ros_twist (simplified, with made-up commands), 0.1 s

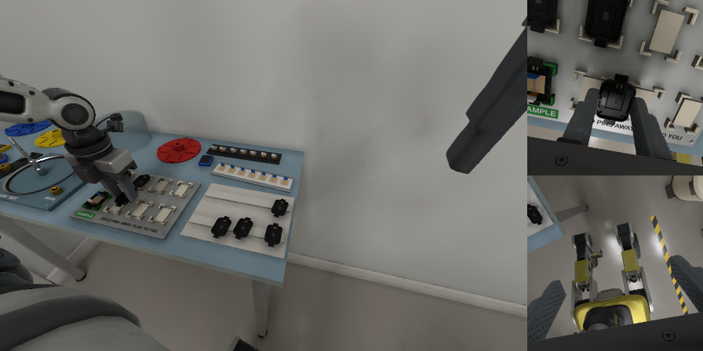R 267 -97 334, 0 0 -100, 0 -100 0, 110. L 274 474 52, 1 0 -100, 21 -98 0, 34. Base. Head 25 42. Camera 116 35 408, 67 31 -67, 42 -91 0

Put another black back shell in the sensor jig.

right_twist: {linear: {x: 0.000, y: 0.000, z: 0.000}, angular: {x: 0.00, y: 0.00, z: 0.00}}
right_gripper: {position: 0.110}
left_twist: {linear: {x: -0.043, y: 0.069, z: -0.032}, angular: {x: -0.03, y: -0.02, z: -0.03}}
left_gripper: {position: 0.030}
cmd_vel: {linear: {x: 0.000, y: 0.000}, angular: {z: 0.00}}
head: {pan: 0.00, tilt: 0.00}
